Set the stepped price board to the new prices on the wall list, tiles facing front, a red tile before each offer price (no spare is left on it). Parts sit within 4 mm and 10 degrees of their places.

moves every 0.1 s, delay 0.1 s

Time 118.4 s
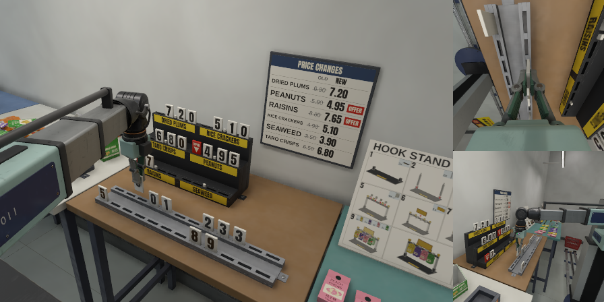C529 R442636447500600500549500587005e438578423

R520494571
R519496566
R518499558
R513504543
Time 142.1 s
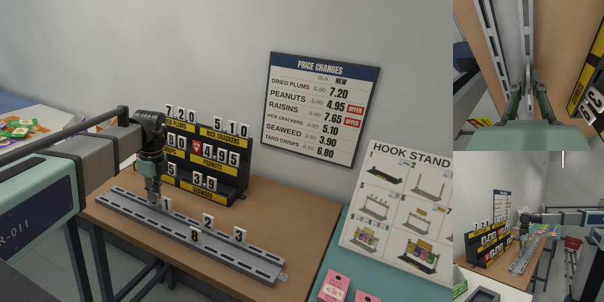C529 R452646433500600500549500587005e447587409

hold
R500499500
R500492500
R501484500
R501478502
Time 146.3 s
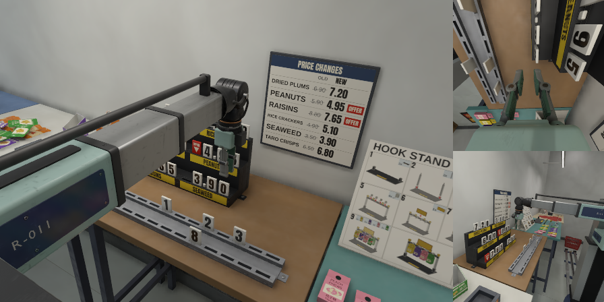C529 R506620434500600501549500587034e494565412

R511470433499500500537
R511475430
R511479429
R511482427
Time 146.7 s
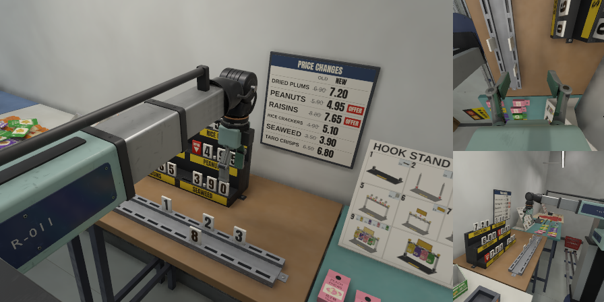C529 R509611412500600500549500587071e495557391

R511486427
R512488427
R511490427
R511492428
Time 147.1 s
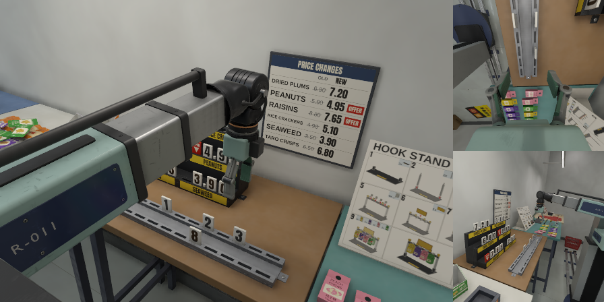C529 R512607387500600500549500587071e496553368

R510494434500500500500
R509496443
R507498458
R505499471
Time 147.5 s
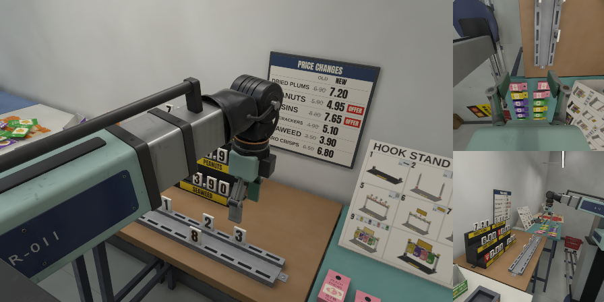C529 R514605368500600501549499587071e497552350

hold
R501500493
hold
hold
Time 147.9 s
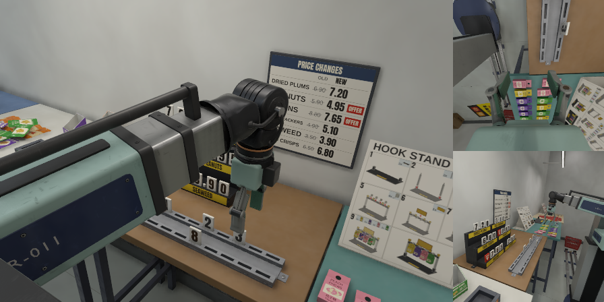C529 R515605364500600500549500587071e497552347

hold
R500500500
hold
hold
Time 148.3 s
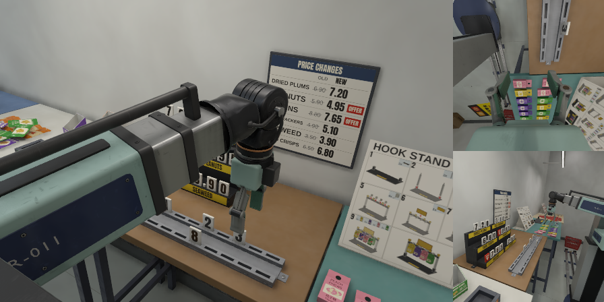C529 R515605364500600500549500587071e497552347

hold
hold
hold
hold
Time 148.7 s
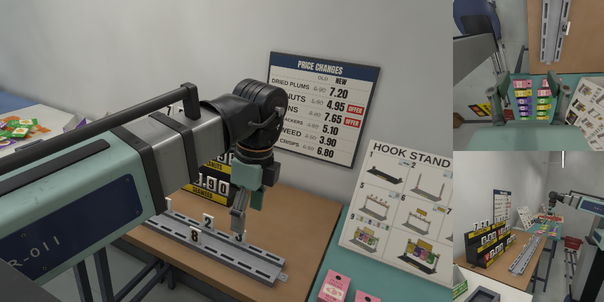C529 R515605364500600500549500587071e497552347

done
